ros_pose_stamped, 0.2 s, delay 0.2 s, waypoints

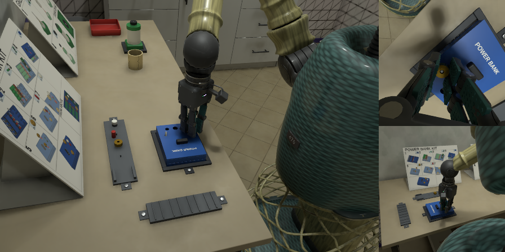R 486 -85 55, 0 0 -100, 85 53 0, 17. Camera 744 566 609, -28 -73 -62, -95 29 9
pose: {position: {x: 0.4858, y: -0.0852, z: 0.0545}, orientation: {x: 0.487, y: 0.873, z: 0.002, w: 0.001}}
gripper: {position: 0.0171}

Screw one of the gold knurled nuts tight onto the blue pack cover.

pose: {position: {x: 0.4854, y: -0.0866, z: 0.0536}, orientation: {x: 0.493, y: 0.870, z: 0.002, w: 0.000}}
gripper: {position: 0.0273}
